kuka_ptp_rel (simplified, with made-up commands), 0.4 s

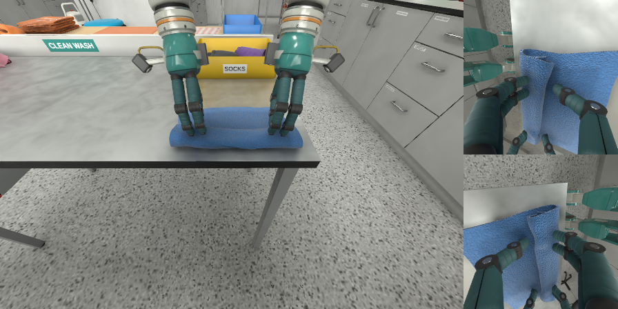R joints 95 36 -104 71 124 -70 -135, 454 -90 835, -34 12 -93, -94 3 35, 37, tips 0 -28 146, 12 26 146, -12 26 147. L joints 95 33 -104 68 125 -71 -135, 457 70 834, -34 -12 -93, 94 4 -35, 37, tips 0 28 145, 12 -26 147, -12 -26 146. Torso joints 483. Base. Head 0 48. Camera 187 0 1037, 67 0 -74, 0 -100 0

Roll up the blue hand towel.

R: PTP_REL {A1 3.32, A2 3.34, A3 -2.86, A4 11.16, A5 -10.49, A6 11.15, A7 8.52}
R: GRIP(36.5)
L: PTP_REL {A1 3.32, A2 3.67, A3 -2.85, A4 11.53, A5 -9.96, A6 11.38, A7 8.49}
L: GRIP(35.0)
L: SET_thumb({thumb_x 0.0, thumb_y -1.5, thumb_z 0.3})
L: SET_index({index_x 0.0, index_y 1.2, index_z -0.1})
